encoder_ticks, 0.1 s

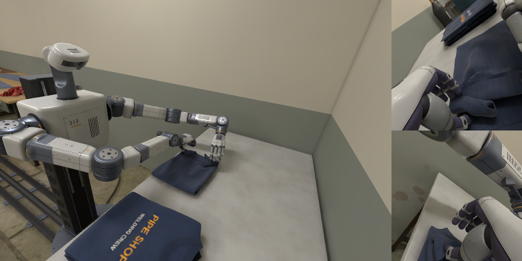R joints 78 -18 -92 65 72 -25 7, 451 390 58, 7 42 -91, 15 89 42, 38, tips 15 20 124, 21 73 125, 4 73 125, -12 74 122, -27 76 110. L joints 69 47 -55 43 118 -90 -86, 627 377 52, 4 -25 -97, -18 95 -26, 39, tips 15 -20 124, 21 -74 125, 4 -74 125, -13 -74 122, -28 -76 110. Torso joints 582. Base. Camera 857 -455 615, -35 83 -42, 90 42 8
2930,1846,1000,2787,2872,1768,2126,38,15,20,124,21,73,125,4,73,125,-12,74,122,-27,76,110,2836,2583,1423,2541,3392,1018,1064,39,15,-20,124,21,-74,125,4,-74,125,-13,-74,122,-28,-76,110,582,0,0,2048

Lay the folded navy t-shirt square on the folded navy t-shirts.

2940,1843,1009,2788,2879,1758,2126,45,15,16,124,21,77,125,4,77,125,-12,78,122,-27,80,110,2846,2585,1425,2544,3389,1010,1074,45,15,-16,124,21,-77,125,4,-77,125,-13,-78,121,-28,-80,110,582,0,0,2048
